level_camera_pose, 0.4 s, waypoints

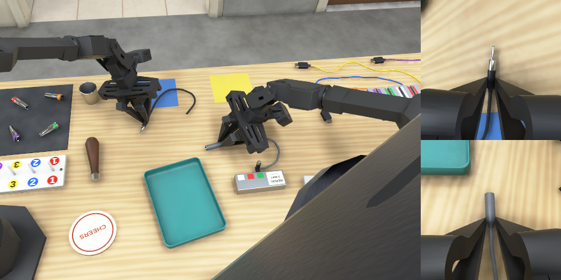R 68 696 490, -46 89 -1, -33 -16 93, 11. L -125 697 555, 33 93 -15, -90 36 25, 9. Camera 1561, 4 81 58, 100 -5 0
R517674372454589499467484593011 L469674389533593485410536525009

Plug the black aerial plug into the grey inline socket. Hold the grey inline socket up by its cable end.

R518670376455589498466485593002 L469667389533593485410536525000
